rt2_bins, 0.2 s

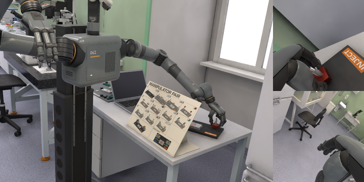R 337 -447 532, 0 0 -100, 98 -19 0, 96, tips 17 -13 122, 29 106 123, 6 107 125, -18 107 121. L 537 557 46, 0 1 -100, -99 -15 0, 26, tips 17 -26 123, 26 -69 124, 6 -69 124, -14 -43 56. Base. Camera 1141 -927 715, -61 73 -31, 75 66 7

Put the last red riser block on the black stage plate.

0 128 128 128 128 128 128 0 128 128 128 128 128 128 128 128 128 128 128 128 128 128 122 128 128 128 226 128 130 129 128 127 129 128 127 129 128 128 128 128 128 128
